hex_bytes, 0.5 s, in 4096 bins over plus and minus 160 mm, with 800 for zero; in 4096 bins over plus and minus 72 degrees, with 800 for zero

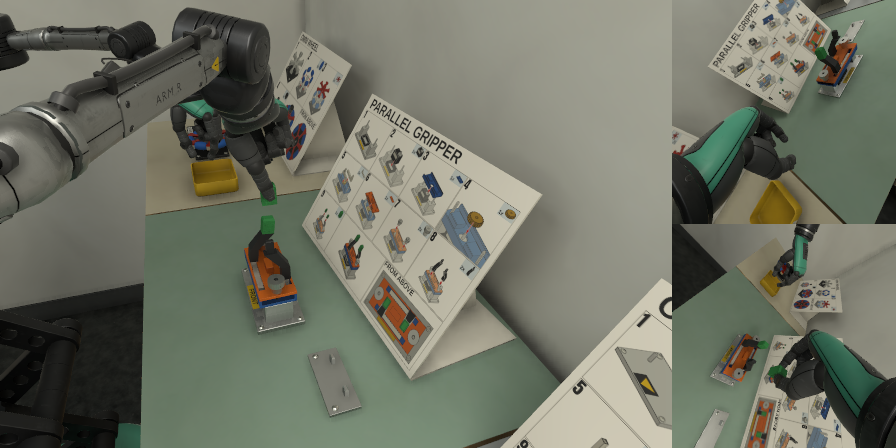R -85 276 507, 25 97 6, -25 1 97, 1, tips 15 35 124, 16 59 125, 6 44 63, -10 42 57, -22 41 51. L -253 361 798, 1 100 0, -98 0 20, 12, tips 15 -28 124, 15 -66 125, 6 -44 74, -10 -40 66, -22 -39 60. Base. Camera 1342, 1 55 84, 100 -2 0

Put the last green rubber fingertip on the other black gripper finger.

8A09B4B307EC8057AEFFF800800800800800800800800800800800800800800800800800800800800800E07800800800800800800800800800800800800800800800800800800
